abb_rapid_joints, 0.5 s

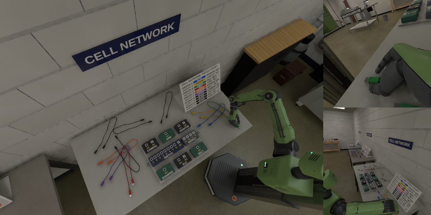R joints -58 124 89 79 95, 304 -317 869, -73 31 -60, 38 92 1, 16, tips 15 25 124, 15 68 125, 6 43 74, -10 41 66. Torso joints 584. Base. Camera 743 353 2116, 16 -39 -91, -91 -42 2
MoveAbsJ [-58.0,124.4,89.1,78.5,94.6], vmax, fine, tool0;
g_MoveTo 16.2;
Set_thumb [14.9,24.8,124.3];
Set_index [15.0,68.4,125.0];
Set_middle [6.2,43.4,74.3];
Set_ring [-10.2,40.6,66.4];
Set_torso [583.8];
Set_base [0.0,0.0,0.0];

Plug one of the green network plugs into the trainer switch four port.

MoveAbsJ [-58.9,124.4,89.3,77.5,93.6], vmax, fine, tool0;
g_MoveTo 16.7;
Set_thumb [15.2,24.3,124.0];
Set_index [14.7,68.7,125.1];
Set_middle [6.1,44.3,74.0];
